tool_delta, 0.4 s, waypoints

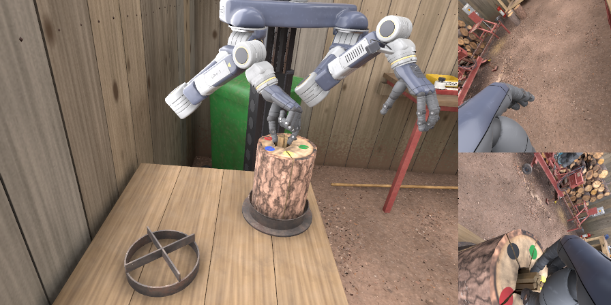R 159 344 708, -7 93 -35, 96 -3 -28, 11, tips 16 29 124, 15 65 125, 7 45 63, -10 43 56, -22 42 51. L 479 284 741, 0 100 0, -45 0 89, 96, tips 15 12 123, 21 -106 124, 4 -106 125, -13 -107 122, -28 -104 102. Base. Camera 586, 2 48 87, 100 -5 0

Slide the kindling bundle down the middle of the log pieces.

R494500484500500500510t500492500i500507500m500499505r500499503l500499502 L500500500 B500500500
